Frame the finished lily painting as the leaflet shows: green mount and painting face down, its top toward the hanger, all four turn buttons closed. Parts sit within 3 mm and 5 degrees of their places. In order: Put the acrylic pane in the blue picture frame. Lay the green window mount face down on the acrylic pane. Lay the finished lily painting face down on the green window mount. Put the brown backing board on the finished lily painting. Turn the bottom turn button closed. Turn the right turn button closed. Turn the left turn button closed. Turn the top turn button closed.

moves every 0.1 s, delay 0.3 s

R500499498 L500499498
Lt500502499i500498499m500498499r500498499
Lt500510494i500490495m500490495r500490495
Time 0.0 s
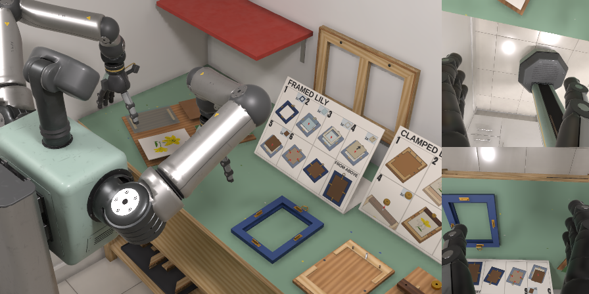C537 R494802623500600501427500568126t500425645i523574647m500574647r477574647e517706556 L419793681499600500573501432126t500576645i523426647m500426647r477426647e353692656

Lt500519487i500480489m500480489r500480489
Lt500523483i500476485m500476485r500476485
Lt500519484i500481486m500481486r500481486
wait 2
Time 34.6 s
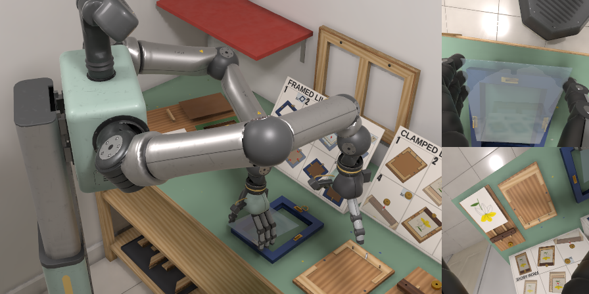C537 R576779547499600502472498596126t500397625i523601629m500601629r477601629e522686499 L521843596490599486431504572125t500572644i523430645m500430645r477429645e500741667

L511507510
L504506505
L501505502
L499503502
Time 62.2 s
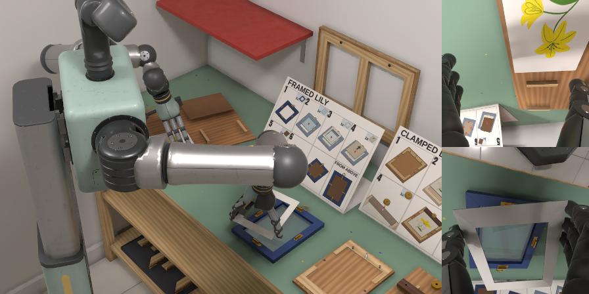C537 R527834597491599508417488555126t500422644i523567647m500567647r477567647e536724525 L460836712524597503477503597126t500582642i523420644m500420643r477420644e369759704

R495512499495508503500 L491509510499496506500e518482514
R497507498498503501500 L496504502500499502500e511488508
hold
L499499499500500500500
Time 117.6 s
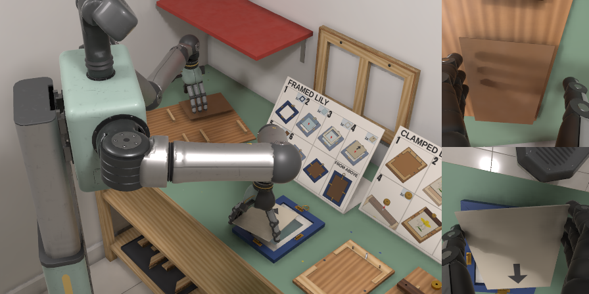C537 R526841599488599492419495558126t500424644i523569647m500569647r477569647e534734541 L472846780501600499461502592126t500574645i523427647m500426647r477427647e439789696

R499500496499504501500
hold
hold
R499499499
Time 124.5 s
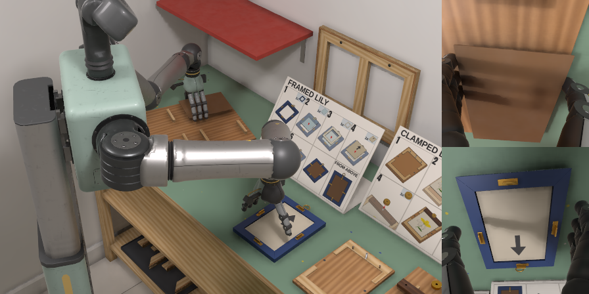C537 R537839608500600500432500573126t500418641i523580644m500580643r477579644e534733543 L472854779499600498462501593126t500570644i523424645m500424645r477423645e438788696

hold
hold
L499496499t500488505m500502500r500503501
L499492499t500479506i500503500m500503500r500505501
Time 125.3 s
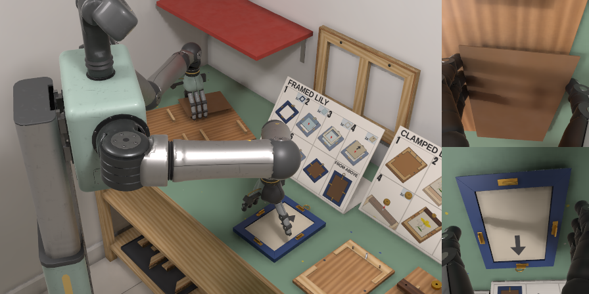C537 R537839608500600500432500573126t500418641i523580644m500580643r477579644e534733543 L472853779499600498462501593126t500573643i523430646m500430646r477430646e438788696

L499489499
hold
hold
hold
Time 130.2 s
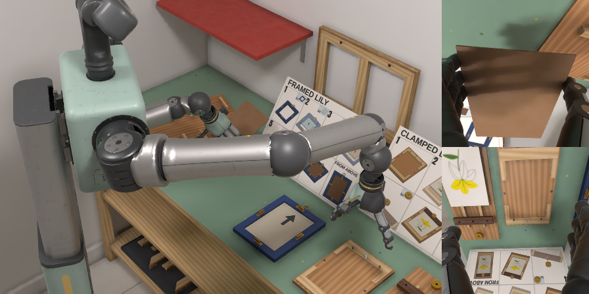C537 R594801557500600500432500573126t500418641i523580644m500580643r477579644e534710518 L506836704540584537441492580125t500571645i523429645m500429645r477429645e397805663

Le507496518
Le508495520
L500499499e508492522
Le509490525
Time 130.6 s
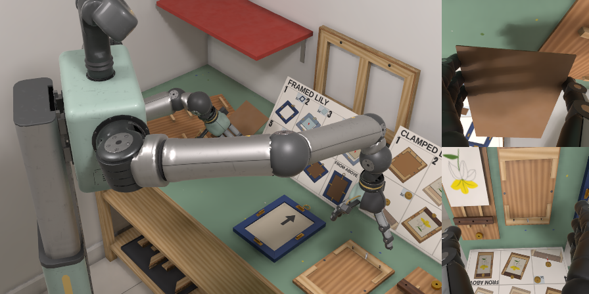C537 R594801557500600500432500573126t500418641i523580644m500580643r477579644e534710518 L506836704540584537441492580125t500571645i523429645m500429645r477429645e397802671

Le509487528
Le510483531
Le511479534
Le512475536
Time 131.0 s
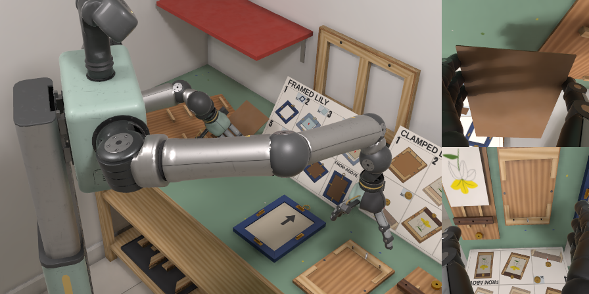C537 R594801557500600500432500573126t500418641i523580644m500580643r477579644e534710518 L506836704540583538441492580125t500571645i523429645m500429645r477429645e399798682

L500499498499500500500e513469541
Le520448564
Le519454548
Le517464533
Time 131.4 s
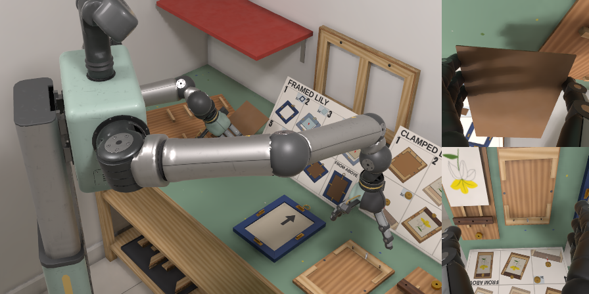C537 R594801557500600500432500573126t500418641i523580644m500580643r477579644e534710518 L507836703541584537441493580125t500571645i523429645m500429645r477429645e401794690

Le517466526
Le517468521
Le516471517
Le511483509
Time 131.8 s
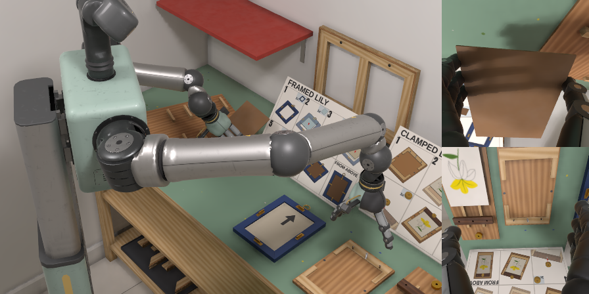C537 R594801558500600500432500573126t500418641i523580644m500580643r477579644e534710518 L507836704540584537441493580125t500571645i523429645m500429645r477429645e408774712

hold
hold
L499498499500500500500
hold
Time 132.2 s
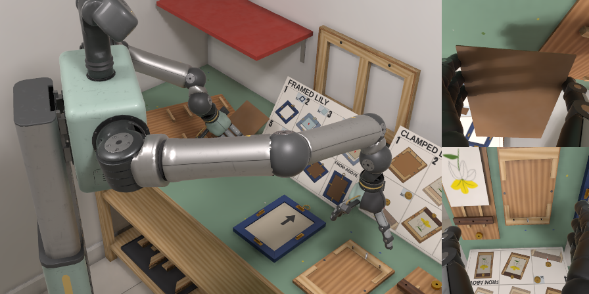C537 R594801557500600500432500573126t500418641i523580644m500580643r477579644e534710518 L506836704540584537441493580125t500571645i523429645m500429645r477429645e413762720

Le504499501
Le508491504
Le511486506
Le511485507
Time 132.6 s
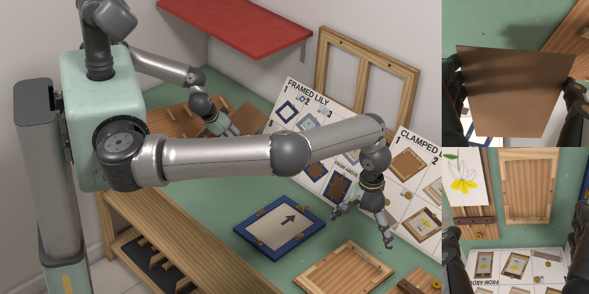C537 R594801557500600500432500573126t500418641i523580644m500580643r477579644e534710518 L506836704540584537441493580125t500571645i523429645m500429645r477429645e413762720

Le511486506
Le511486505
Le511487504
Le510488503
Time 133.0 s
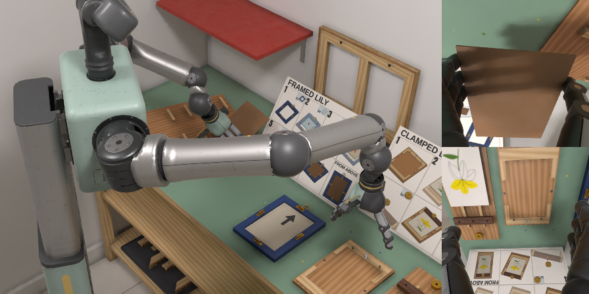C537 R594801557500600500432500573126t500418641i523580644m500580643r477579644e534710518 L506836704540584537441493580125t500571645i523429645m500429645r477429645e417757723

Le511488502
Le510488503
L500499499e511489502
Le511489502
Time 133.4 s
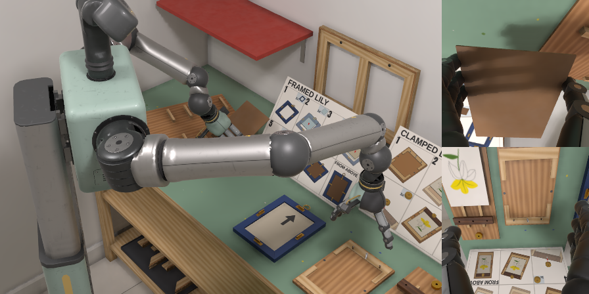C537 R594801557500600500432500573126t500418641i523580644m500580643r477579644e534710518 L506836704540584537441493580125t500571645i523429645m500429645r477429645e421750725

Le510490502
Le511489501
Le511489501
Le511489501
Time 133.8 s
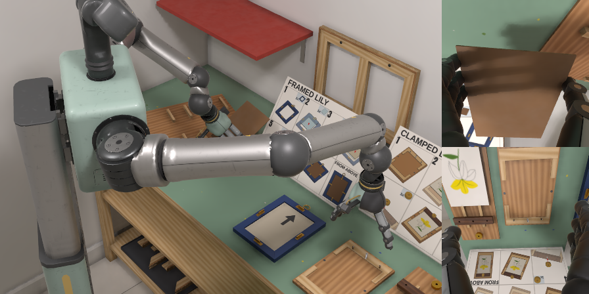C537 R594801557500600500432500573126t500418641i523580644m500580643r477579644e534710518 L506836704540584537441493580125t500571645i523429645m500429645r477429645e424745726

Le511490500
Le512489500
Le513488499
hold
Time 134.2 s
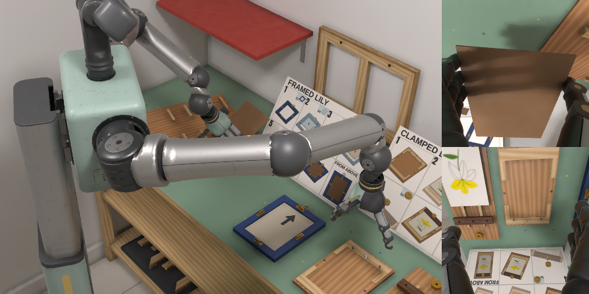C537 R594801557500600500432500573126t500418641i523580644m500580643r477579644e534710518 L506836704540584537441493580125t500571645i523429645m500429645r477429645e428740727

Le507496498
hold
hold
hold
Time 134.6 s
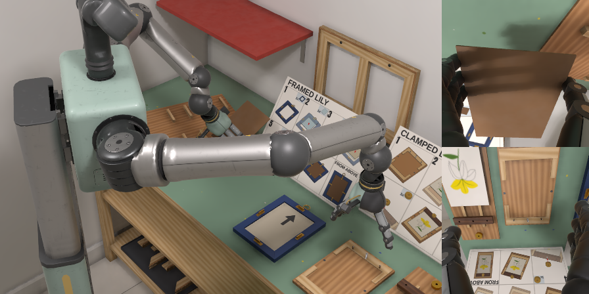C537 R594801557500600500432500573126t500418641i523580644m500580643r477579644e534709518 L506836704540584537441493580125t500571645i523429645m500429645r477429645e432735727

L500499494499500501500
L502499488498499502500
L504500478496499504500
L507501468494498507500
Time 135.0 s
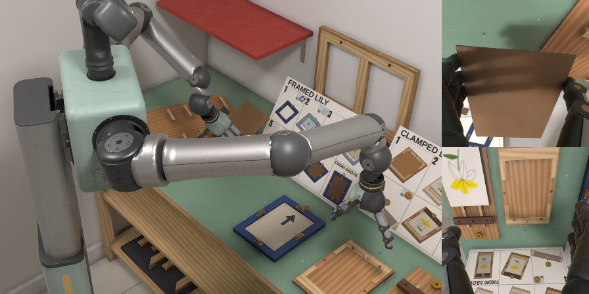C537 R594801557500600500432500573126t500418641i523580644m500580643r477579644e534710518 L506836704540584537441493580125t500571645i523429645m500429645r477429645e433735727

L508503460492498509500
L510503457491498510500e545505482
L510504455490497510500e544503480
L510504455490497509500
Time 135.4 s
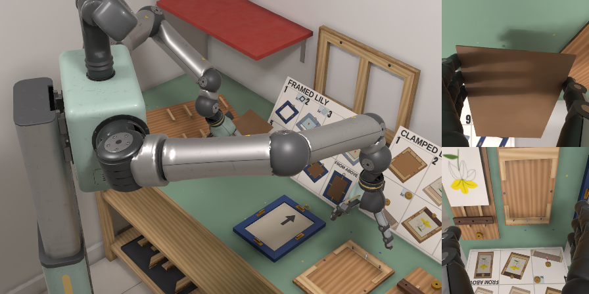C537 R594801557500600500432500573126t500418641i523580644m500580643r477579644e534710518 L509837693533589531440495580125t500571645i523429645m500429645r477429645e443736725

L510504454491498509500
L509503454492498509500
L508502455492498508500e532504475
L508501454492499507500e532497474
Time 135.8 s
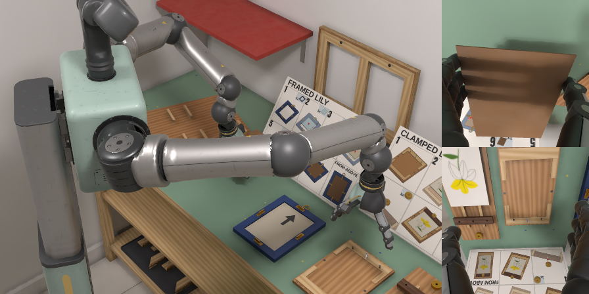C537 R594801557500600500432500573126t500418641i523580644m500580643r477579644e534710518 L514840673518597518437498578125t500571645i523429645m500429645r477429645e461739717

L507500454494499506500e531498472
L506498454495499505500e528501471
L505497454494499505500e526495472
L505497454494499504500e526494469
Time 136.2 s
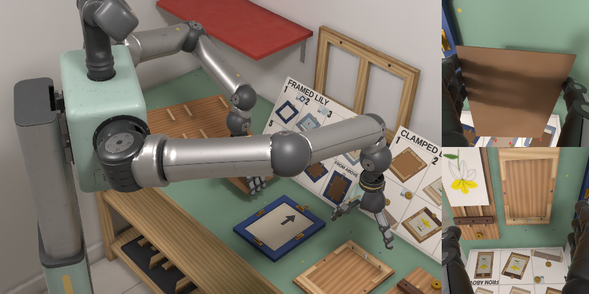C537 R594801557500600500432500573126t500418641i523580644m500580643r477579644e534710518 L518841653507600506436499577125t500571645i523429645m500429645r477429645e475740706

L505497454495499504500
L504497454496499504500
L504497454496499504500
L504498454495499504500
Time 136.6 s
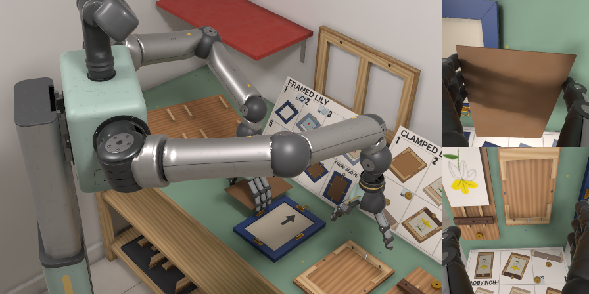C537 R594801557500600500432500573126t500418641i523580644m500580643r477579644e534710518 L521841633499600499435500576125t500571645i523429645m500429645r477429645e487738694

L504499454495499504500
L504500456496499503500
L502503467497499502500
L501505479498500501500e506503480
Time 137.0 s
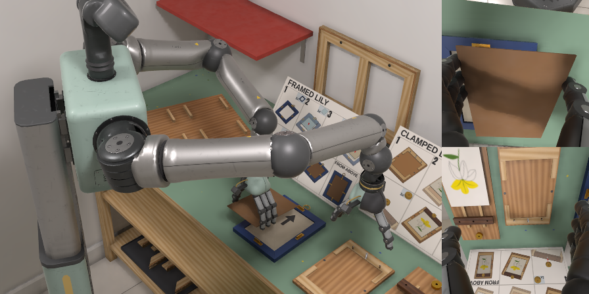C537 R594801557500600500432500573126t500418641i523580644m500580643r477579644e534710518 L523840612493599492433501574125t500571645i523429645m500429645r477429645e495742680

L500504490
L499502497
L498501501
hold
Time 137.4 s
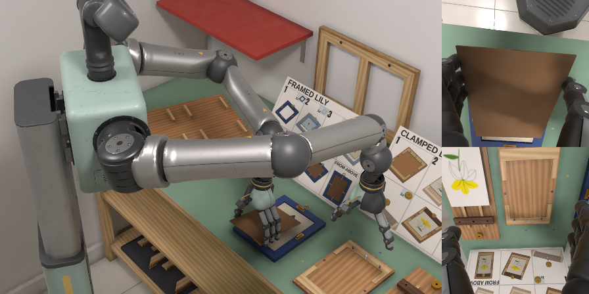C537 R595801557500600500432500573126t500418641i523580644m500580643r477579644e534709518 L525842599489599489433501574125t500571645i523429645m500429645r477429645e499744668

hold
hold
L505501505500499500500
L511504510
L516505514
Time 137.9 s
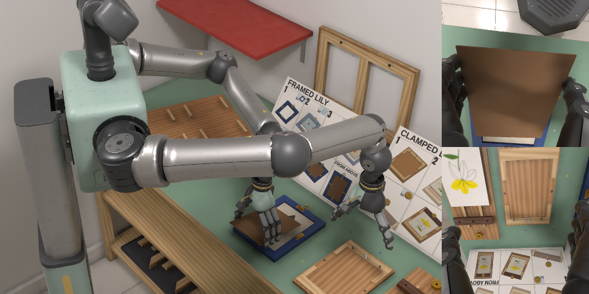C537 R594801557500600500432500573126t500418641i523580644m500580643r477579644e534709518 L525843599490599488433502574125t500571645i523429645m500429645r477429645e499745667

L518506515
L517507514500500499500
L514508511501500498500
L509508508502500497500
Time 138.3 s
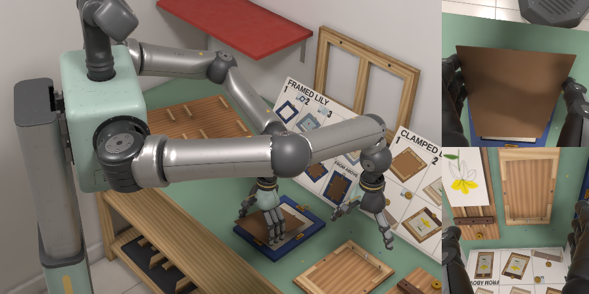C537 R594801557500600500432500573126t500418641i523580644m500580643r477579644e534709518 L529844602489599488432501573125t500571645i523429645m500429645r477429645e499745667

L504508504
L501507502501499498500
L500505502
L499503503
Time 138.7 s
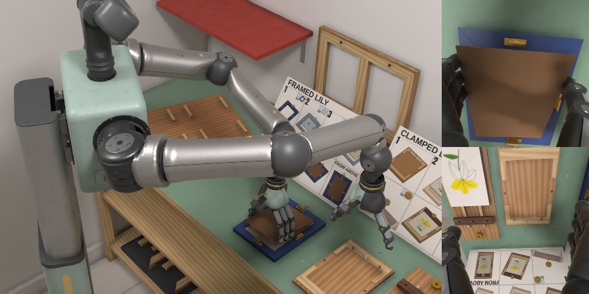C537 R595801557500600500432500573126t500418641i523580644m500580643r477579644e534709518 L536848607491599490432502574125t500571645i523429645m500429645r477429645e499746666

L498501503
L497499503
L498499502501500500500
L499500501502501501500
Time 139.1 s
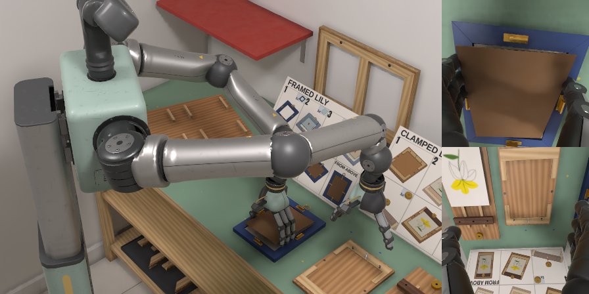C537 R594801557500600500432500573126t500418641i523580644m500580643r477579644e534709518 L536851608493599490432502573125t500571645i523429645m500429645r477429645e499747666

L499501501502501501500
L500501500502500501500
L500500500502500501500
L501500501
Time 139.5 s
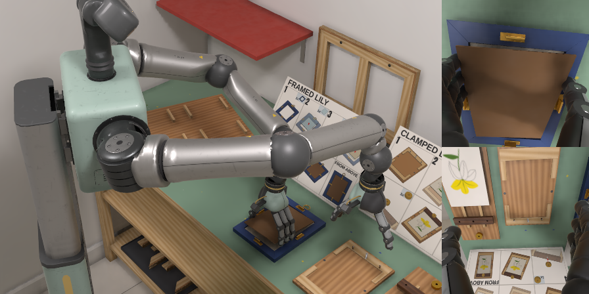C537 R594801557500600500432500573126t500418641i523580644m500580643r477579644e534709518 L536851609492599492432500574125t500571645i523429645m500429645r477429645e499747665

L501500503
L501500503500500500500
hold
hold
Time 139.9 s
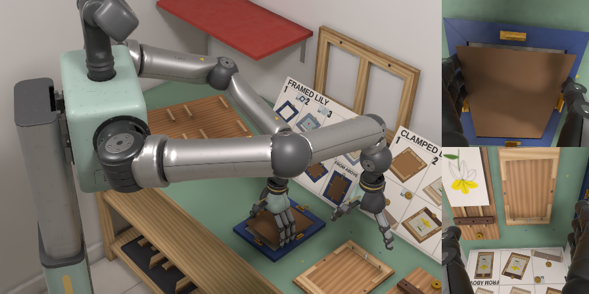C537 R595801557500600500432500573126t500418641i523580644m500580643r477579644e534709518 L537852609491599494432498574125t500571645i523429645m500429645r477429645e500747662

hold
L499498501t500499500i500502501m500502501r500502501
Lt500499500i500500501m500500501r500500501
L499498501t500500501i500499500m500499500r500499500
L499498501t500500501
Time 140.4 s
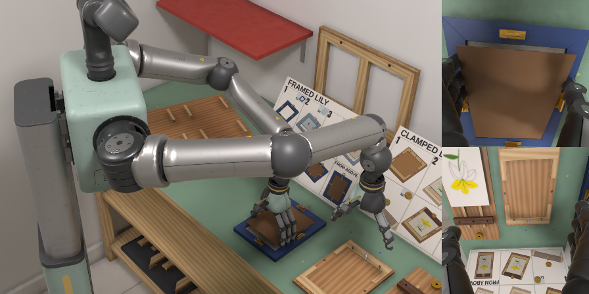C537 R594801557500600500432500573126t500418641i523580644m500580643r477579644e534709518 L537852609490599494432498574125t500571645i523429645m500429645r477429645e500747662

L499497501i500499500m500499500r500499500
L499495501t500500501
L498490500t500504499i500495500m500495500r500495500
L497485500t500507496i500493498m500493498r500494498
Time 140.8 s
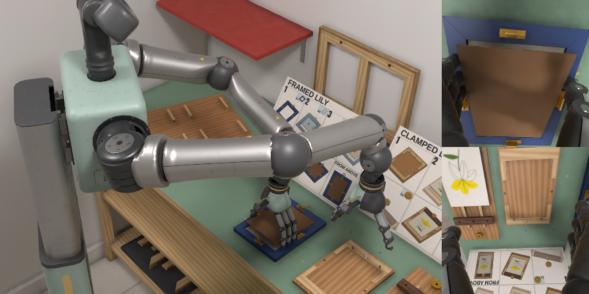C537 R594801557500600500432500573126t500418641i523580644m500580643r477579644e534709518 L538852610491599494432498574126t500574645i523427645m500427645r477427645e500747662

L497481500502501497500t500508496i500494498m500494498r500494498
L496480499504502494500t500505497r500497498
L495483498504502493500i500499499m500499499r500499499e502486504
L495488499503501495500
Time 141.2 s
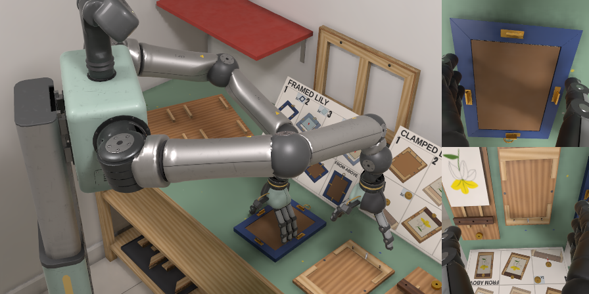C537 R595801557500600500432500573126t500418641i523580644m500580643r477579644e534709518 L537847610491599495432498574126t500578644i523421644m500421644r477422644e500745663

L497494500501500497500
L499498500500500499500
hold
hold
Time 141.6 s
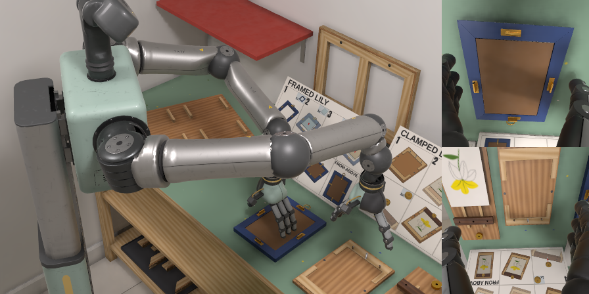C537 R594801557500600500432500573126t500418641i523580644m500580643r477579644e534710518 L536841609500600500434500575126t500582641i523420643m500420643r477420643e501740666

Lt500494504i500506504m500506504r500506504
Lt500498500i500512504m500512504r500512504
Lt500488505i500517506m500517506r500517506
Lt500474509i500517505m500517505r500517505
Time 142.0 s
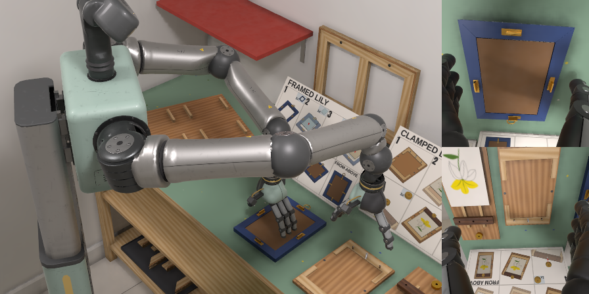C537 R595801557500600500432500573126t500418641i523580644m500580643r477579644e534710518 L536841609500600500434500575126t500582641i523420643m500420643r477420643e501740666

Lt500474509i500517504m500517504r500517504
Lt500473507i500517503m500517503r500517503
Lt500474504i500517502m500517502r500517502
Lt500479502i500517501m500517501r500517501
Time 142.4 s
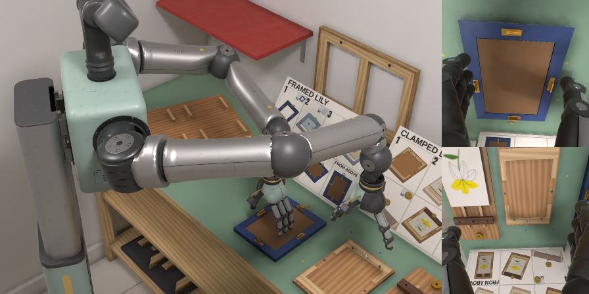C537 R594801557500600500432500573126t500418641i523580644m500580643r477579644e534710518 L536841609500600500434500575110t500566648i523438649m500438649r477438649e501740666

Lt500484500i500517500m500517500r500517500
Lt500488499i500517499m500517499r500517499
Lt500489498i500517498m500517498r500517498
Lt500489497i500517497m500517497r500517497
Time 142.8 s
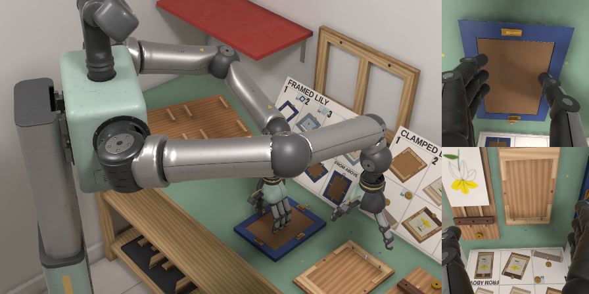C537 R594801557500600500432500573126t500418641i523580644m500580643r477579644e534710518 L536841609500600500434500575063t500539654i523459652m500459652r477459652e501740666

L498499500500502500500t500489496i500516496m500516496r500516496
L497500499500511500500t500489496i500512497m500512497r500512497
L495502496500521500500t500490495
L493504494500530499500t500491495i500503499m500503499r500503499
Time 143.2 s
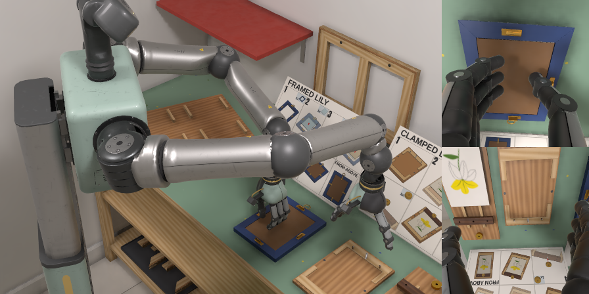C537 R594801557500600500432500573126t500418641i523580644m500580643r477579644e534710518 L536841609500600500434500575029t500526652i523480649m500480649r477480649e501740666

L491504493500536499500
L491504493500538500500
L491505493500539500500e504492489
L492506492500539500500e504491487
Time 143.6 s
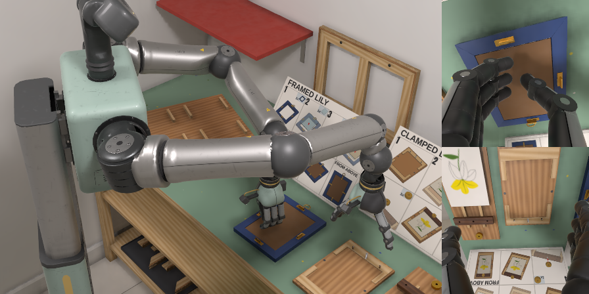C537 R594801557500600500432500573126t500418641i523580644m500580643r477579644e534710518 L534842607500600500465500594008t500515646i523489647m500488647r477489647e501739664

L492506493500539500500
L491507493500539500500
L491507493500538499500
L492506493499533499500
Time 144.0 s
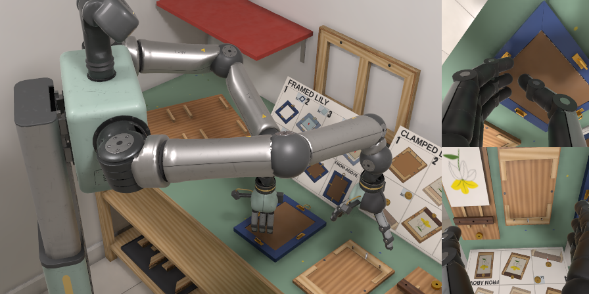C537 R594801557500600500432500573126t500418641i523580644m500580643r477579644e534710518 L531845603500600501523499597006t500513645i523489647m500489647r477489647e503735660

L494504495500525500500
L496502499500515500500
hold
L499499501
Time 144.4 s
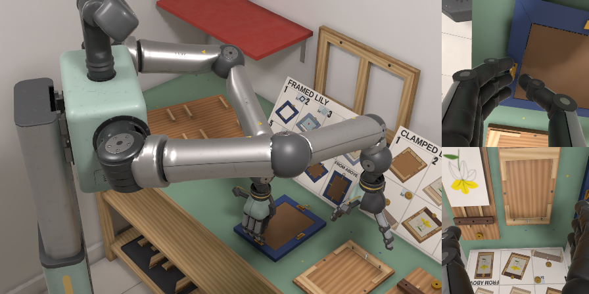C537 R594801557500600500432500573126t500418641i523580644m500580643r477579644e534710518 L528848600500600500569499572006t500513645i523489647m500489647r477489647e504733656

hold
L499500500500499500500
L500504500500497500500
L500508500500493500500
L500508500500485500500e499509497
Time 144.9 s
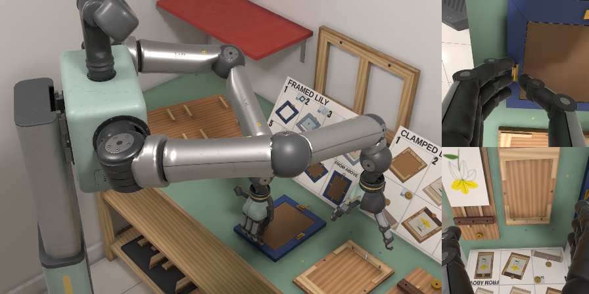C537 R594801557500600500432500573126t500418641i523580644m500580643r477579644e534709518 L528848600500600500575500566006t500513645i523489647m500489647r477489647e504733655

L499505500500475500500e498510501
L499501501500461500500e497514505
L499500502500450500500
L500499502500445500500
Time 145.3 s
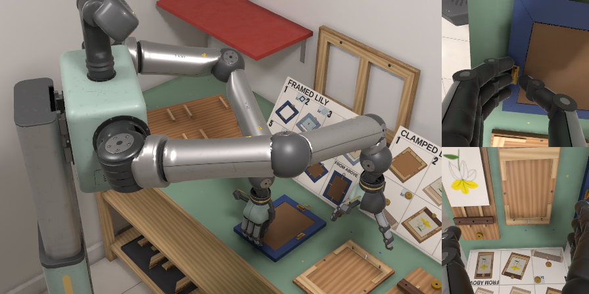C537 R594801557500600500432500573126t500418641i523580644m500580643r477579644e534709518 L528851599500600500566500575006t500513645i523489647m500489647r477489647e504736654

L500500502500444500500
L500500503500445500500e495516505
L499500503500444501500m500501499
L499499503500445501500m500502499
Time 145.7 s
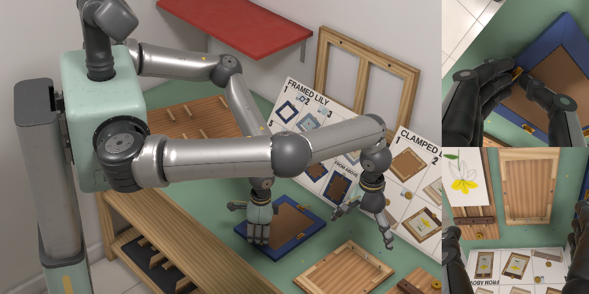C537 R594801557500600500432500573126t500418641i523580644m500580643r477579644e534709518 L528852599500600500503500600007t500513645i523489647m500488647r477489647e502743657

L499499503501445500500m500502499e496512502
L499499503501444500500m500503500e499504500
L498499502500448500500
L498499502500467500500
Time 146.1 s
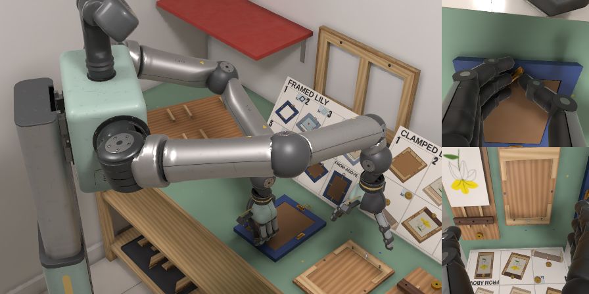C537 R595801557500600500432500573126t500418641i523580644m500580643r477579644e534709518 L529852600499600500427500569007t500513645i523489647m500488646r477489647e499750660

L498500501500491500500m500501500
L498498500500512500500t500500501m500499500
L499495500500525500500e505488497
L499491499500524500500m500498500
